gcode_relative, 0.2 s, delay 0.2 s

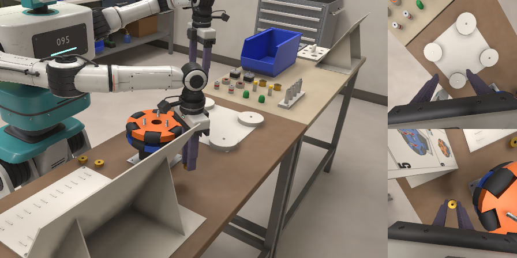R 589 10 928, 0 0 -100, -82 57 0, 26. L 409 373 1052, 0 0 -100, 83 -56 0, 87. Base. Camera 1008 -764 1520, -41 78 -48, 87 49 6

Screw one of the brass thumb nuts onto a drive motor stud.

T1 G91 G1 X-11.9 Y6.2 Z37.3 A0.1 B0.0 C14.2 S16.8
